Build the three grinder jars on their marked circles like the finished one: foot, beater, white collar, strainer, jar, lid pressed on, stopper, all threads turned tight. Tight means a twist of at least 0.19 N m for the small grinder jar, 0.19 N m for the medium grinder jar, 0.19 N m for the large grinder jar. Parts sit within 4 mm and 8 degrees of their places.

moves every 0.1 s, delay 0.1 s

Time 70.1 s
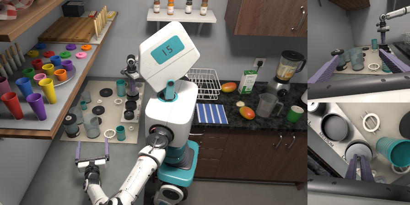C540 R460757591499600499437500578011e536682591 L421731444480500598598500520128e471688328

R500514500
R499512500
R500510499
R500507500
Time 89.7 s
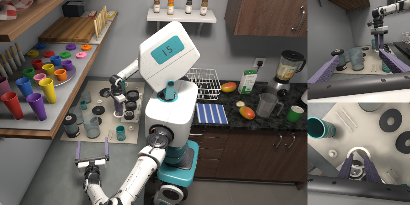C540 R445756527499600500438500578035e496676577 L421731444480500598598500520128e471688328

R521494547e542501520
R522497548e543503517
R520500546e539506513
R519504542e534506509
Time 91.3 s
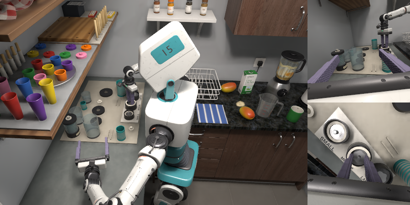C540 R459762561500600500438500578035e527681590 L421731444480500598598500520128e471688328

R500507501
R500505501
R500503500
hold
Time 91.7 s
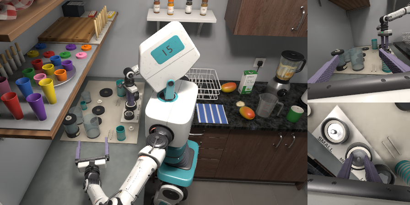C540 R459765561500600500438500578035e527682590 L421731444480500598598500520128e471688328

hold
R500500500500500500494
hold
hold
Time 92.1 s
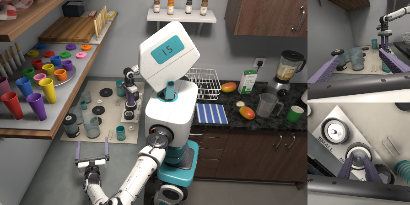C540 R459765561500600500438500578035e527682590 L421731444480500598598500520128e471688328

hold
hold
hold
R500486500
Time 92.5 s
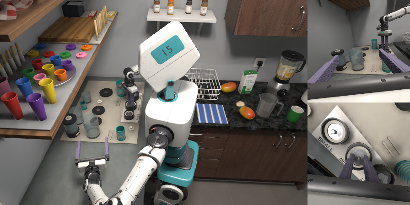C540 R459765561500600500438500578029e527682590 L421731444480500598598500520128e471688328

R499472503500502501500
R495466516499507502500
R490466530498512502511
R487470540498516503500
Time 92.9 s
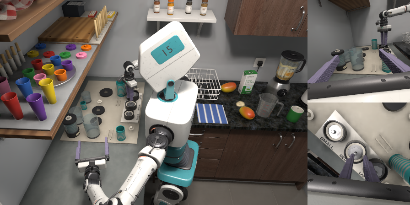C540 R458753566497600499444499583029e530680590 L421731444480500598598500520128e471688328

R486475545498517504500
R485479547498517504500e500493499
R484482548499518504500
R483483549500518504500
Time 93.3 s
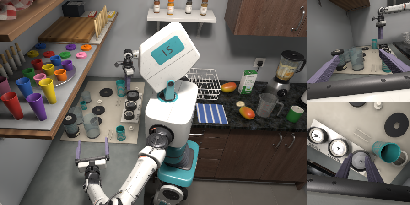C540 R451742586491600497467500594040e532677590 L421731444480500598598500520128e471688328

R484486549500518504500
R484490550500518505500
R484494550501518505500
R484503550501518504500
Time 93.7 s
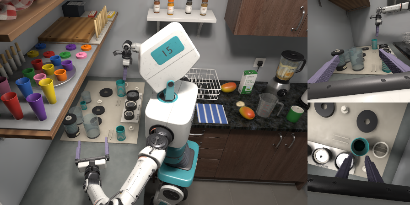C540 R443736608484599498495501600040e527676589 L421731444480500598598500520128e472688328

R484512549502517504500
R486526543502516504500
R488537536502515504500
R491545526502513503500
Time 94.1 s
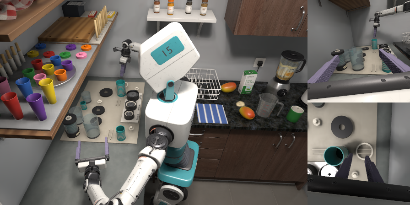C540 R437743628479598504520501598040e517678587 L421731444480500598598500520128e472688328

R494548516502510503500
R497544508502508502500
R499534504501506502500
R499519501501503501500
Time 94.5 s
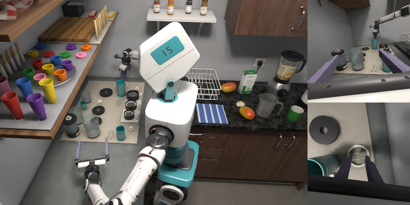C540 R435762634477597509535500594040e512686586 L421731444480500598598500520128e472688328

hold
hold
hold
R498506500500499500500
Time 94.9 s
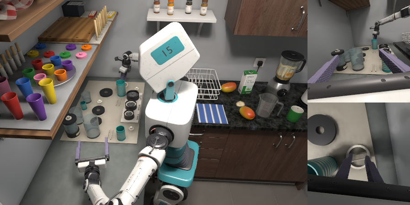C540 R435765634476597510536500593040e512688586 L421731444480500598598500520128e472688328

R497512500500498501500
R498515500500498501500
R500513500500499500500
R500509500
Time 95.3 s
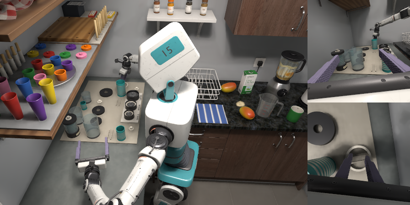C540 R434771634475596509534500594040e511690585 L421731444480500598598500520128e472688328

R500506500500500500516
R500503500500501500500
R500500500500502500500
R499499500500502500500
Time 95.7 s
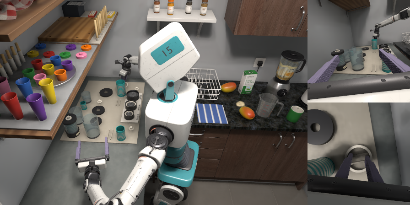C540 R434773634475596509535500594040e510692585 L421731444480500598598500520128e472688328

hold
R500500500
hold
hold
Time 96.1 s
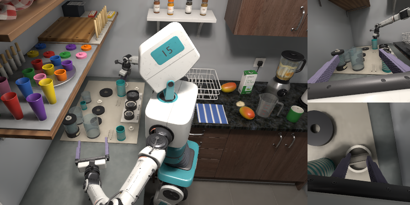C540 R434773634476596510536500593050e510692585 L421731444480500598598500520128e472688328

hold
R503490499500499499500
R509479497499498499500e511485506
R523477492499497497500
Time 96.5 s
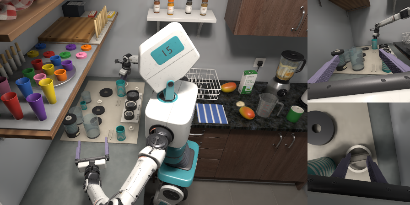C540 R435770634476597509535500594050e511691585 L421731444480500598598500520128e472688328

R537481487498495496500
R542484481498494495500
R540485475498495496500
R535485467499497497500
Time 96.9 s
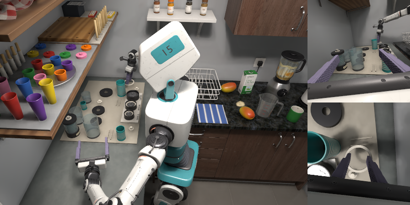C540 R450761627481598506528499596050e527684590 L421731444480500598598500520128e471688328

R529484462
R519487457499501500500
R510492453499503502500
R501498453500504504500
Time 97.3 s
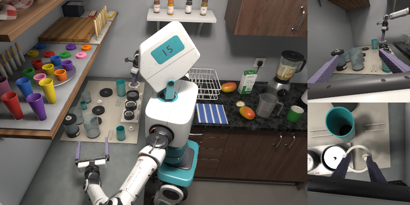C540 R461755610482598506528499596051e546683591 L421731444480500598598500520128e471688328

R494503457501505504500
R493507466501505504500
R494509476500504503500
R497509487
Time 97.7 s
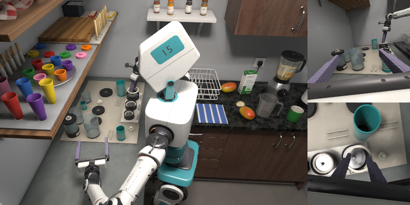C540 R460757593476597510535499594051e551684590 L421731444480500598598500520128e471688328

R499507496
R500504500
hold
hold
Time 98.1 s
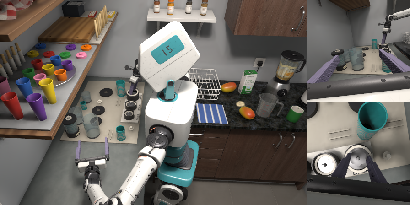C540 R459759591476596510536500593051e550685590 L421731444480500598598500520128e471688328

hold
R500504500
R500507500
R500509499
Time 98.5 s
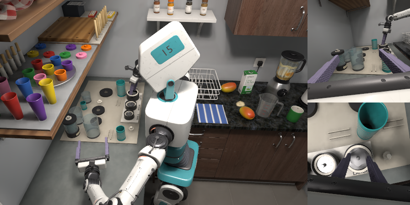C540 R459760591476597509536500593051e550685590 L421731444480500598598500520128e471688328

R500508499
R500507500
R500505500
R500503500
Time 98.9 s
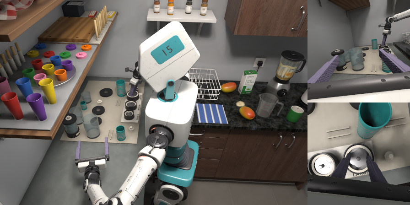C540 R459764591476597509536500593051e550685590 L421731444480500598598500520128e471688328

hold
hold
R500500500500500500491
hold
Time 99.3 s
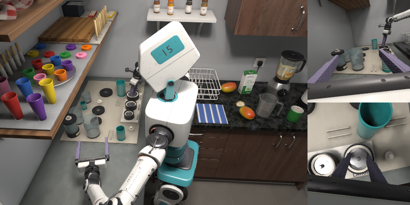C540 R459764591476596509536500593051e550685590 L421731444480500598598500520128e471688328

hold
hold
hold
hold
